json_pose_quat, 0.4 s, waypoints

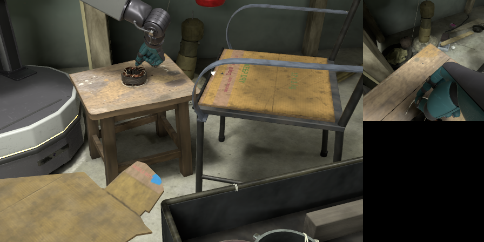R 484 299 397, -57 -30 -77, -3 94 -34, 0, tips 18 43 120, 21 54 120, 5 29 74, -8 26 70, -17 29 63. Camera 1339 -636 939, -50 69 -53, 81 58 -1
{"arm": {"position": [0.484, 0.299, 0.397], "rotation": [0.296, -0.038, -0.939, 0.169], "gripper": 0.000, "thumb": [0.018, 0.043, 0.120], "index": [0.021, 0.054, 0.120], "middle": [0.005, 0.029, 0.074], "ring": [-0.008, 0.026, 0.070], "little": [-0.017, 0.029, 0.063]}}

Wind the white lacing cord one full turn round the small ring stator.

{"arm": {"position": [0.488, 0.303, 0.389], "rotation": [0.275, -0.052, -0.946, 0.164], "thumb": [0.020, 0.051, 0.117], "index": [0.021, 0.045, 0.117], "middle": [0.005, 0.029, 0.075], "ring": [-0.008, 0.026, 0.068], "little": [-0.016, 0.029, 0.064]}}
